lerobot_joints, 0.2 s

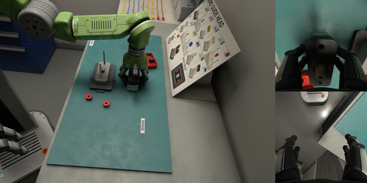R joints -33 19 59 32 125 141 69, 522 92 190, 0 0 -100, 0 100 0, 126, tips 18 -74 147, 18 74 147, -18 74 147, -18 -74 147. L joints 52 16 23 60 138 122 137, 383 583 25, 0 0 -100, -63 -78 0, 39, tips 18 26 147, 18 -28 147, -18 -28 147, -18 27 147. Torso joints 820. Base. Camera 774 241 580, -46 45 -77, 60 80 11
{"right_j1.pos": -33.2, "right_j2.pos": 18.9, "right_j3.pos": 58.5, "right_j4.pos": 32.0, "right_j5.pos": 125.3, "right_j6.pos": 141.0, "right_j7.pos": 68.5, "right_grip.pos": 100, "right_thumb_x.pos": 18.4, "right_thumb_y.pos": -73.8, "right_thumb_z.pos": 146.7, "right_index_x.pos": 18.4, "right_index_y.pos": 73.7, "right_index_z.pos": 146.7, "right_middle_x.pos": -18.4, "right_middle_y.pos": 73.7, "right_middle_z.pos": 146.7, "right_ring_x.pos": -18.4, "right_ring_y.pos": -73.7, "right_ring_z.pos": 146.7, "left_j1.pos": 51.9, "left_j2.pos": 16.3, "left_j3.pos": 22.6, "left_j4.pos": 60.0, "left_j5.pos": 137.7, "left_j6.pos": 122.4, "left_j7.pos": 136.8, "left_grip.pos": 31, "left_thumb_x.pos": 18.5, "left_thumb_y.pos": 26.5, "left_thumb_z.pos": 146.8, "left_index_x.pos": 18.4, "left_index_y.pos": -28.1, "left_index_z.pos": 146.7, "left_middle_x.pos": -18.4, "left_middle_y.pos": -28.2, "left_middle_z.pos": 146.5, "left_ring_x.pos": -18.4, "left_ring_y.pos": 26.7, "left_ring_z.pos": 146.7, "t1.pos": 819.7, "forward.pos": 0.0, "left.pos": 0.0, "turn_left.pos": 0.0}

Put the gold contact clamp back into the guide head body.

{"right_j1.pos": -33.2, "right_j2.pos": 19.0, "right_j3.pos": 58.5, "right_j4.pos": 31.9, "right_j5.pos": 125.3, "right_j6.pos": 141.0, "right_j7.pos": 68.5, "right_grip.pos": 100, "right_thumb_x.pos": 18.4, "right_thumb_y.pos": -73.8, "right_thumb_z.pos": 146.7, "right_index_x.pos": 18.4, "right_index_y.pos": 73.6, "right_index_z.pos": 146.7, "right_middle_x.pos": -18.4, "right_middle_y.pos": 73.6, "right_middle_z.pos": 146.7, "right_ring_x.pos": -18.4, "right_ring_y.pos": -73.6, "right_ring_z.pos": 146.7, "left_j1.pos": 51.9, "left_j2.pos": 16.3, "left_j3.pos": 22.5, "left_j4.pos": 60.0, "left_j5.pos": 137.7, "left_j6.pos": 122.3, "left_j7.pos": 136.9, "left_grip.pos": 17, "left_thumb_x.pos": 18.5, "left_thumb_y.pos": -16.5, "left_thumb_z.pos": 122.8, "left_index_x.pos": 18.4, "left_index_y.pos": 27.9, "left_index_z.pos": 109.7, "left_middle_x.pos": -18.4, "left_middle_y.pos": 27.8, "left_middle_z.pos": 109.5, "left_ring_x.pos": -18.4, "left_ring_y.pos": -27.3, "left_ring_z.pos": 110.7, "t1.pos": 819.6, "forward.pos": -0.1, "left.pos": 0.1, "turn_left.pos": 0.0}
